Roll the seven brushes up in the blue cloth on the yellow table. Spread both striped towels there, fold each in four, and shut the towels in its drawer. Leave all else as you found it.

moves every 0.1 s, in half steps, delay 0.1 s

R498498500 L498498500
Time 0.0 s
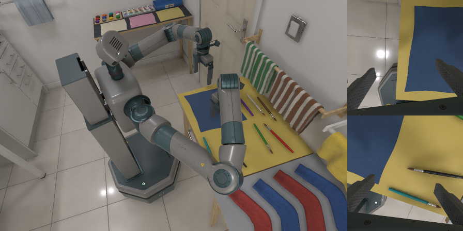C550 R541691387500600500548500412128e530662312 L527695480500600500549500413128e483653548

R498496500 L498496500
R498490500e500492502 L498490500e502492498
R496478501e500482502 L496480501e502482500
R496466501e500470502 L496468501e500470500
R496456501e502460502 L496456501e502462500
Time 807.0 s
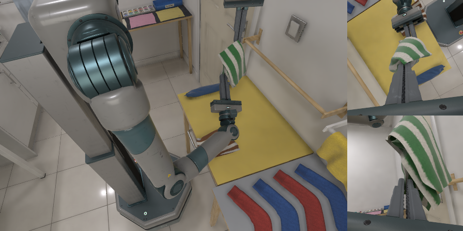C550 R545647427503457590596526509006e480659311 L555608429498599486401500511002e508532507

R498498501500500500495
hold
R499498502
hold
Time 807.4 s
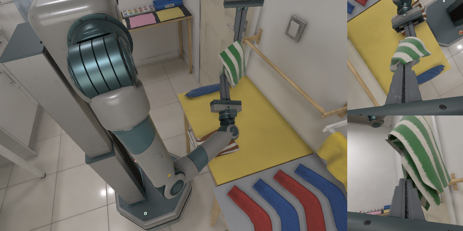C550 R545647427503457590596526509003e480659311 L555608429498599486401500511002e508532507

hold
R498498499
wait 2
R497496497499496504500 L502500501
R497494497496494507500 L506504502498500499500
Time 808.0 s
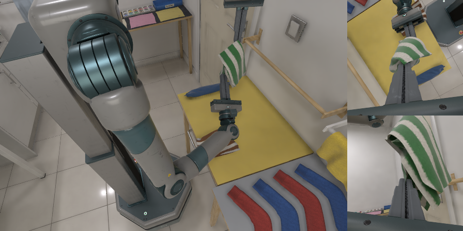C550 R546647427503457590596526509003e480659312 L555608429498599486401500511002e508532507

R497490495495492511500 L511504503498498499500
R497490495494490513500 L515502505
R497488497493490517500 L519498506496496499500
R497488495490488518500 L519498506
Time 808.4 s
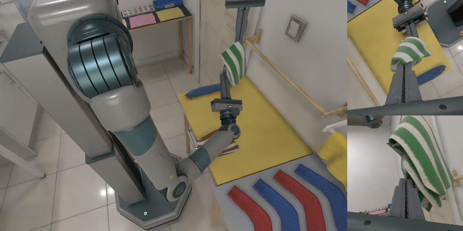C550 R545646427501460592594532513003e482659309 L557608430499599485401500510002e508533507

R497486495490488518500 L520500508496496501500
R497486495490486518500 L520500508496496501500
R497486495490486520500 L522502509496496499500
R497484495489486522500 L522502509496496499500
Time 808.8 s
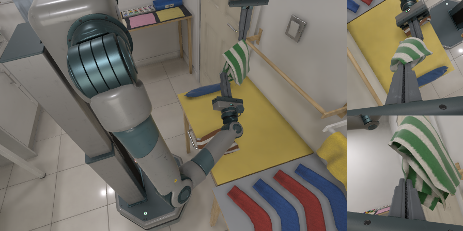C550 R545644426499465594589542517003e486657304 L561609431499599483400500508002e508534508

R497484495489486524500 L524504509496496499500
R498482493486486525500e547472456 L525504508496496499500
R495482494486486525500e551468455 L525506508494494498500
R498482493486486527500 L525508508494494498500
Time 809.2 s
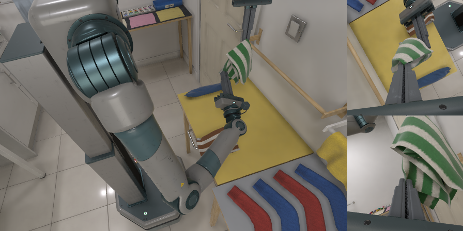C550 R545641425495472596581555520003e494652296 L566610433500598481400501505002e508537508

R498482493485488529500 L524510509494494498500
R496482493484488531500 L524510509494494498500
R496480493483488530500 L524512509494494498500
R496480493483486530500 L524512509494494498500
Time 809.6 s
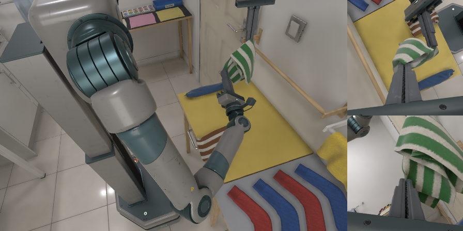C550 R545639424493478597571567520003e499648291 L569611434501598478400501503002e508539509

R498478493482488532500 L522516509494494498500e505516497
R498480493479488533500 L520518510494494500500
R496480493479488533500 L518520510494494500500
R496478493479490535500e572432463 L516520509494494498500
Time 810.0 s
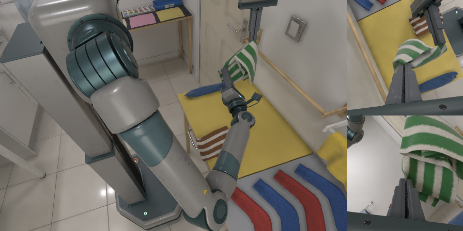C550 R545636423490486599557581517003e508641284 L573614435501597475400501499002e509541509

R496478493479490535500e573428466 L516520509494494498500
R496478493479492535500 L514522508494494498500
R496478493477492535500 L511524505494492498500
R496478493476494537500e561432479 L509526505494492498500
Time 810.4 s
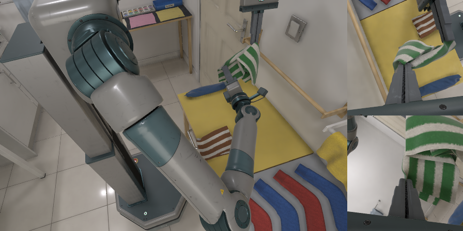C550 R545633422487495599540591510003e519630278 L576618436503596472400502496002e508544510

R496476493476494537500 L507526506494492498500
R496478493476496537500 L505526506492494500500
R496476493474496536500 L503526505492494500500
R496476493474498536500 L501526504492494500500
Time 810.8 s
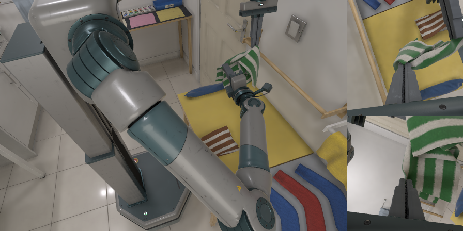C550 R545630421484505599521598498003e528619275 L578622437504595469400502492002e508548511

R496476493474498536500 L497528503494492498500
R497478491474500536500 L496528501494492498500
R496478493474502536500 L492526500494492498500
R496478493474502536500 L489526501492494500500
